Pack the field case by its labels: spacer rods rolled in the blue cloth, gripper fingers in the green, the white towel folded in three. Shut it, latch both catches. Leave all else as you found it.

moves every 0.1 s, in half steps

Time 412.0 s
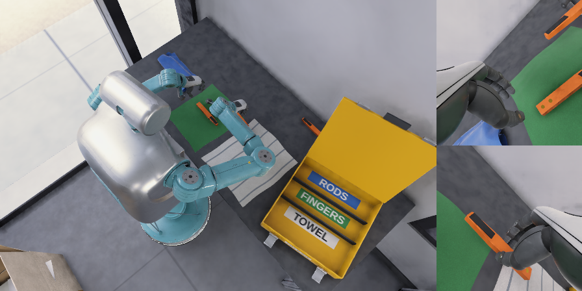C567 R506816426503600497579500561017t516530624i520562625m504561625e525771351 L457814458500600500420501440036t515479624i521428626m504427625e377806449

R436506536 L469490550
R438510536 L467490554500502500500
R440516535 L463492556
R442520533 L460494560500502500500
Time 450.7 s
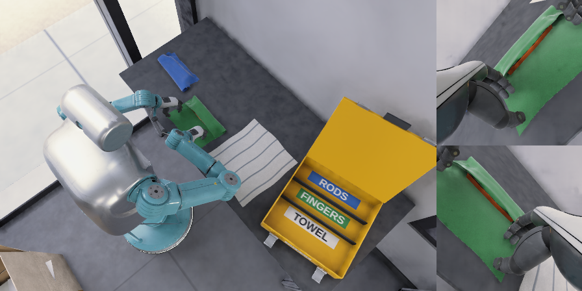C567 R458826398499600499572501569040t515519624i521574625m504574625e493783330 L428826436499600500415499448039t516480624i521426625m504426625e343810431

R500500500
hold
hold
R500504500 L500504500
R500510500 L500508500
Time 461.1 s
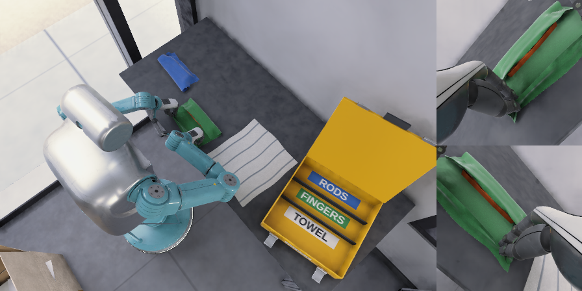C567 R457829398499600499572501570000t515542625i523551626m503547625e492784329 L427829436499600499415499448000t515461625i521450626m505453625e341810430

R508474506 L510476507498500500500
R511476511498500502500t504532485 L511476511498500502500
R513478511 L513476511
R515478513 L515478513500500502500
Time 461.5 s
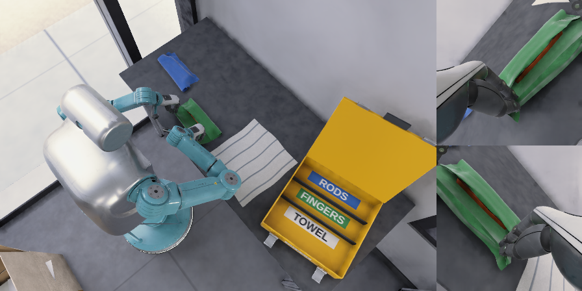C567 R459823400498600498571503570000t514542625i522551626m502547625e493782330 L430823438498600498415498448000t515461625i521450626m505453625e347810432

R517480513498500502500 L515480513
R517482513 L517482513500500502500
R519486513 L519486515498500502500
R521488515500500502500 L521488517498500502500
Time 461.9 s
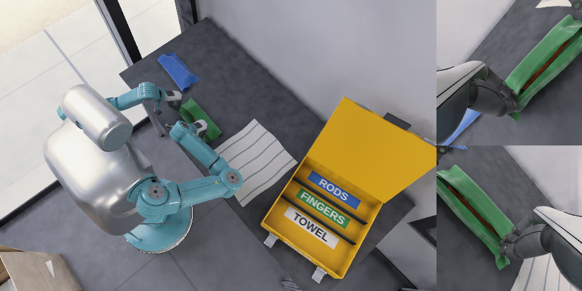C567 R463819402497600497571504570000t514542625i522551626m502547625e495779331 L434819440497600498415496448000t515461625i521450626m505453625e353808435

R521490517498500502500e508484504 L521490517500500502500
R521490517498500502500e508482506 L521490517500500502500
R519490515 L519492515498500502500
R517492513 L515492513
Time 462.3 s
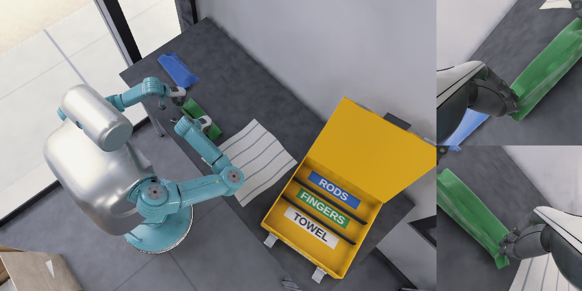C567 R468817406496600496571506570000t514542625i522551626m502547625e496776332 L438817444495600497415494448000t515461625i521450626m505453625e359806437

R514494509 L512494509
R508496506498500500500 L508496506
L504498504
L502500502500500502500
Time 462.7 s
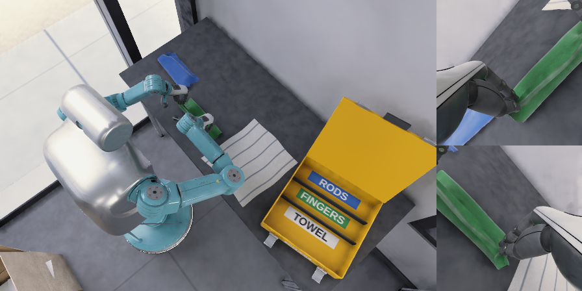C567 R470816407496600495571506570000t514542625i521551626m502547625e496775333 L440816445495600496415494448000t515461625i521450626m505453625e361806438

hold
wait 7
R502500500
hold
Li497522489
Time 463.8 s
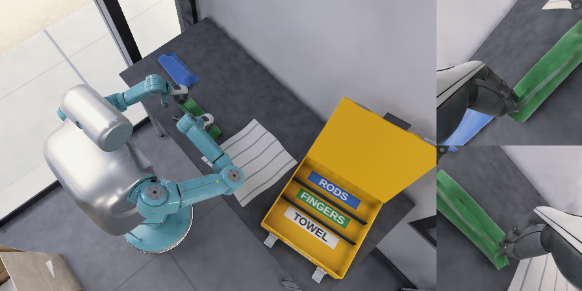C567 R470816407496600495571506570000t514542625i521551626m502547625e496775333 L440816445495600496415493448000t515461625i521450625m505453625e361805438

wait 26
R504500504 L504500504
R510502509500500502500 L510500509
R515502513 L515500513
R521500515 L519500515
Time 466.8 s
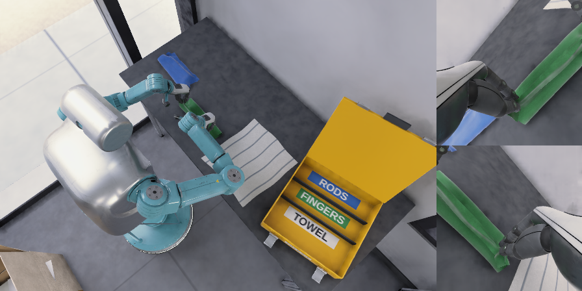C567 R472816409495600495571507570000t514542625i521551626m502547625e496775333 L442816447495600496415493448000t515461625i522450625m505453626e363805438

R523500517 L521502515
R523502517500500502500 L523502515500498502500
R521502517 L523502517
R521504517 L521502517
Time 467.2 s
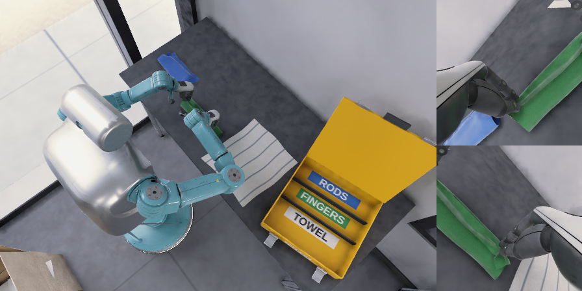C567 R476816412494600495571508570000t514542625i521551626m502547625e497774333 L446816450493600496415492448000t515461625i522450625m505453626e367803439

R521506517 L519506517
R521508515 L519510515
R521510515 L519510515
R519512515 L519512515
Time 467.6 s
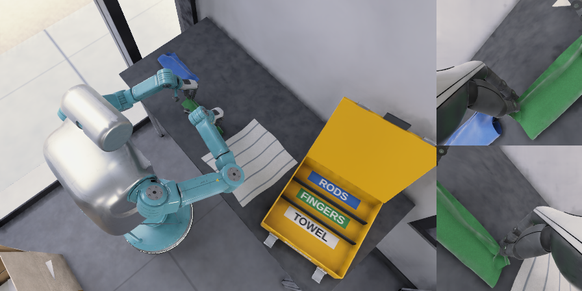C567 R480818416494600495571508570000t514542625i521551626m502547625e496774334 L451818454493600496415492448000t515461625i522450625m505453626e370802440

R519512515 L519512517
R519512515 L519512517
R519514515 L519512515
R519514513e500496506 L519514515
